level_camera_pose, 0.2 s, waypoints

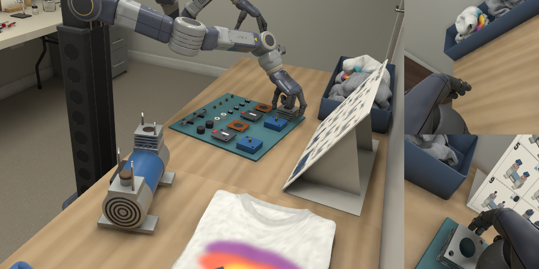R 315 587 1250, 0 100 0, 82 0 -58, 74, tips 15 2 124, 24 91 125, 6 91 125, -10 40 66, -21 39 60. L 218 451 1701, 0 100 0, -99 0 14, 96, tips 15 12 123, 21 -106 124, 4 -106 125, -13 -107 122, -28 -104 102. Base. Camera 1425, 2 49 87, 100 -5 0
R579647563500600500582500442074t500500500i500500500m500500500r500500500l500500500 L554613675500600500401500514096t500500500i500500500m500500500r500500500l500500500 B500500500

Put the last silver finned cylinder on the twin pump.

R579647563500600500583500444060t500507500i500491500m500491500r500501500 L554613675501600500401500516096 B501500500
